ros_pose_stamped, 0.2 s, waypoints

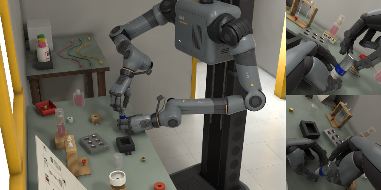R 492 13 92, -1 -2 -100, 93 38 -1, 24, tips 14 26 123, 26 70 125, 6 63 124, -13 42 57. L 492 25 33, 24 -91 -33, -97 -25 -1, 29, tips 17 -21 123, 25 -67 125, 6 -66 124, -14 -43 57. Base. Camera 1180 1387 884, -45 -78 -43, -86 50 -1
right_pose: {position: {x: 0.4924, y: 0.0133, z: 0.0924}, orientation: {x: 0.557, y: 0.830, z: -0.009, w: 0.002}}
right_gripper: {position: 0.0240}
right_thumb: {thumb_x: 0.0138, thumb_y: 0.0259, thumb_z: 0.1230}
right_index: {index_x: 0.0256, index_y: 0.0695, index_z: 0.1251}
right_middle: {middle_x: 0.0056, middle_y: 0.0633, middle_z: 0.1236}
right_ring: {ring_x: -0.0135, ring_y: 0.0419, ring_z: 0.0574}
left_pose: {position: {x: 0.4917, y: 0.0252, z: 0.0330}, orientation: {x: 0.644, y: -0.500, z: 0.461, w: 0.351}}
left_gripper: {position: 0.0293}
left_thumb: {thumb_x: 0.0168, thumb_y: -0.0211, thumb_z: 0.1227}
left_index: {index_x: 0.0254, index_y: -0.0674, index_z: 0.1245}
left_middle: {middle_x: 0.0056, middle_y: -0.0665, middle_z: 0.1242}
left_ring: {ring_x: -0.0135, ring_y: -0.0426, ring_z: 0.0573}
base: {forward: 0.0000, left: 0.0000, turn_left: 0.000}

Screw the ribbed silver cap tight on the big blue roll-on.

right_pose: {position: {x: 0.4960, y: -0.0004, z: 0.1324}, orientation: {x: 0.568, y: 0.822, z: 0.038, w: 0.006}}
right_gripper: {position: 0.0604}
right_thumb: {thumb_x: 0.0168, thumb_y: 0.0081, thumb_z: 0.1240}
right_index: {index_x: 0.0266, index_y: 0.0855, index_z: 0.1251}
right_middle: {middle_x: 0.0056, middle_y: 0.0851, middle_z: 0.1252}
right_ring: {ring_x: -0.0133, ring_y: 0.0408, ring_z: 0.0660}
left_pose: {position: {x: 0.4903, y: 0.0307, z: 0.0370}, orientation: {x: 0.648, y: -0.501, z: 0.456, w: 0.349}}
left_gripper: {position: 0.0605}
left_thumb: {thumb_x: 0.0168, thumb_y: -0.0080, thumb_z: 0.1237}
left_index: {index_x: 0.0269, index_y: -0.0856, index_z: 0.1246}
left_middle: {middle_x: 0.0056, middle_y: -0.0852, middle_z: 0.1243}
left_ring: {ring_x: -0.0133, ring_y: -0.0399, ring_z: 0.0662}
base: {forward: 0.0000, left: 0.0000, turn_left: 0.001}
